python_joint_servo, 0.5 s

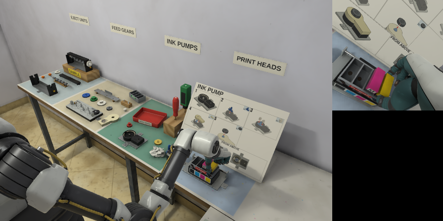R joints 28 34 93 30 -82 6, 553 -433 77, 0 0 -100, 100 -9 0, 24, tips 16 20 124, 15 76 125, 6 43 70, -10 40 63, -21 39 57. Torso joints 343. Base. Camera -116 -680 803, 68 48 -55, 56 -83 -2
arm.servo_j([0.492, 0.588, 1.621, 0.527, -1.426, 0.109])
arm.gripper.move(0.024)
arm.move_thumb(0.016, 0.020, 0.124)
arm.move_index(0.015, 0.076, 0.125)
arm.move_middle(0.006, 0.043, 0.070)
arm.move_ring(-0.010, 0.040, 0.063)
arm.move_little(-0.021, 0.039, 0.057)
torso.move(0.343)
base.move(0.000, 0.000, 0.000)

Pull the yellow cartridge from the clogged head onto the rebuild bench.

arm.servo_j([0.600, 0.668, 1.566, 0.612, -1.486, 0.074])
arm.gripper.move(0.009)
arm.move_thumb(0.020, 0.062, 0.108)
arm.move_index(0.022, 0.031, 0.106)
arm.move_middle(0.006, 0.043, 0.065)
arm.move_ring(-0.010, 0.041, 0.058)
arm.move_little(-0.021, 0.040, 0.053)
